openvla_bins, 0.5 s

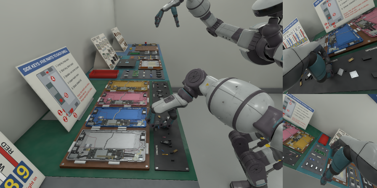R 182 -485 1291, 1 91 41, -100 -3 9, 119, tips 21 -14 152, 30 130 154, 6 130 155. L 74 145 777, -12 91 41, 97 2 24, 0, tips 24 -44 133, 27 -72 135, 9 -54 93. Base. Camera 444, -1 -91 -41

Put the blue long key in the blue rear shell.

128 128 128 128 128 128 255 128 128 128 128 128 128 128 128 128 127 129 130 130 127 130 0 128 125 128 128 132 128 128 128 128 128 128 128
